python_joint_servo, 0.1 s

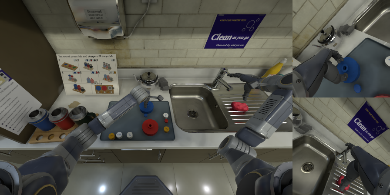R joints 42 47 3 84 30 -92 -34, 540 -485 223, 21 0 -98, 98 1 21, 96, tips -12 -11 117, 26 138 102, 4 140 113, -16 134 108, -36 121 88. L joints 10 47 -61 77 16 -72 42, 576 -2 61, 0 0 -100, -99 17 0, 45, tips 15 -17 124, 24 -77 125, 7 -77 125, -10 -40 66, -22 -39 60. Torso joints 692. Base. Head 0 49. Camera 112 -2 650, 66 0 -75, 0 -100 0
right.servo_j([0.725, 0.817, 0.059, 1.466, 0.526, -1.605, -0.586])
right.gripper.move(0.096)
right.move_thumb(-0.012, -0.011, 0.117)
right.move_index(0.026, 0.138, 0.102)
right.move_middle(0.004, 0.140, 0.113)
right.move_ring(-0.016, 0.134, 0.108)
right.move_little(-0.036, 0.121, 0.088)
left.servo_j([0.181, 0.815, -1.072, 1.339, 0.281, -1.256, 0.730])
left.gripper.move(0.045)
left.move_thumb(0.015, -0.017, 0.124)
left.move_index(0.024, -0.077, 0.125)
left.move_middle(0.007, -0.077, 0.125)
left.move_ring(-0.010, -0.040, 0.066)
left.move_little(-0.022, -0.039, 0.060)
torso.move(0.692)
base.move(0.000, 0.000, 0.000)
head.move(0.000, 0.851)

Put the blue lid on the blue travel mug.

right.move_index(0.025, 0.139, 0.102)
right.move_middle(0.004, 0.139, 0.114)
right.move_ring(-0.015, 0.133, 0.108)
left.servo_j([0.185, 0.787, -1.078, 1.319, 0.266, -1.216, 0.732])
left.gripper.move(0.046)
left.move_thumb(0.015, -0.016, 0.124)
left.move_middle(0.006, -0.078, 0.125)
left.move_little(-0.021, -0.039, 0.059)
